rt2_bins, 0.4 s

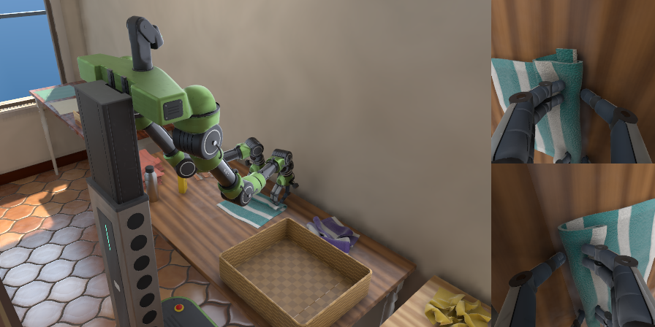R 619 -77 824, -32 0 -95, -95 0 32, 23, tips 0 -20 145, 12 21 147, -12 20 147. L 594 84 823, -32 0 -95, 95 0 -32, 23, tips 0 20 145, 12 -20 147, -12 -21 146. Base. Camera -564 -1196 1920, 57 66 -48, 76 -65 1

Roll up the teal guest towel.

0 125 128 128 128 127 128 236 128 133 128 128 124 128 128 124 128 125 128 128 128 126 128 236 128 124 128 128 132 128 128 133 128 128 128 128
